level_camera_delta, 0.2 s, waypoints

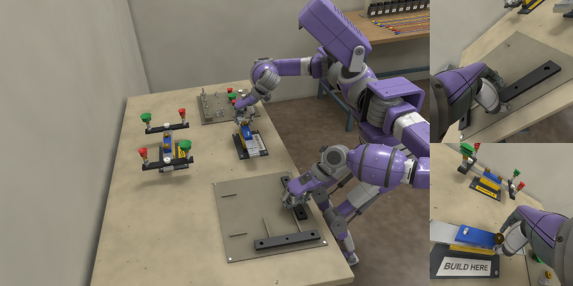R 58 733 1105, -1 100 -1, -98 -1 18, 21, tips 15 22 124, 15 72 125, 6 43 74, -10 40 66. L 206 806 698, 0 100 -1, 99 0 12, 42, tips 15 -19 124, 24 -75 125, 6 -76 125, -10 -40 66. Base. Camera 825, -6 60 80, 100 9 0

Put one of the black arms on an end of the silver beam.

R500500500t500500500i500500500m500500499r500500500 L500505500500500500499t500500500i500499500m500501500r500500500 B500500500
